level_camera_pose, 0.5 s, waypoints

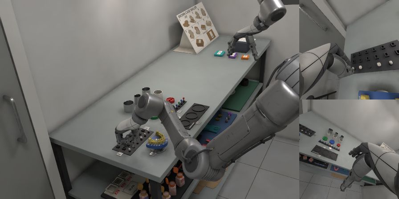R 359 535 1306, 0 100 0, -72 0 70, 104, tips 9 -10 133, 25 112 135, 7 113 135, -11 113 131. L -150 802 1081, 0 100 0, 99 0 -17, 5, tips 16 -35 135, 17 -66 136, 7 -47 80, -11 -43 71. Base. Camera 843, -4 48 88, 100 8 0
R590634576500600500428500570104t500500500i500500500m500500500r500500500 L462701520500600500599500483005t500500500i500500500m500500500r500500500 B500500500

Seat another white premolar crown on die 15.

L462704520500600500599500483005
